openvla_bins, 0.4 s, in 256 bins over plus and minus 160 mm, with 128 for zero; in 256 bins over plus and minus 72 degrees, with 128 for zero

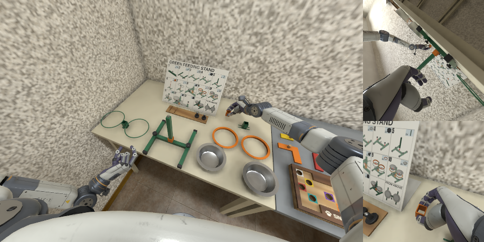R 310 -55 819, -50 43 76, 32 -72 62, 22, tips 15 28 124, 23 65 125, 6 64 126, -10 42 57, -22 42 51. L -257 131 585, 0 -85 53, -100 1 1, 38, tips 15 -20 124, 23 -73 126, 6 -73 125, -10 -40 66, -22 -40 59. Base. Head 8 49. Camera 1499, 0 -65 -76

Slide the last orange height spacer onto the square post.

120 124 117 128 128 128 19 128 128 128 128 128 128 128 128 128 127 129 127 128 128 128 128 128 128 128 128 128 100 128 128 128 128 128 128 128 128 128 128 128 128 128 128 128 128 128 128 128 128
